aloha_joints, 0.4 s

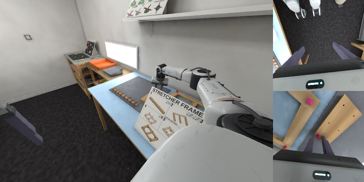R joints 76 68 -86 48 -96 71 -135, 478 -688 852, 10 -18 -98, 89 46 0, 32. L joints 111 31 -88 99 -70 100 -110, 426 113 1088, 0 0 -100, 0 100 0, 128. Torso joints 365. Base. Head -45 35. Camera 132 -62 1352, 58 -58 -57, -71 -71 0
[1.932, 0.541, -1.528, 1.728, -1.226, 1.743, -1.917, 1.00, 1.322, 1.185, -1.497, 0.843, -1.683, 1.236, -2.362, 0.25, 0.365, 0.000, 0.000, 0.000, -0.784, 0.611]

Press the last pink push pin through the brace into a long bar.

[1.932, 0.541, -1.528, 1.728, -1.226, 1.742, -1.917, 1.00, 1.313, 1.182, -1.497, 0.839, -1.681, 1.228, -2.364, 0.00, 0.365, 0.000, 0.000, 0.000, -0.783, 0.611]
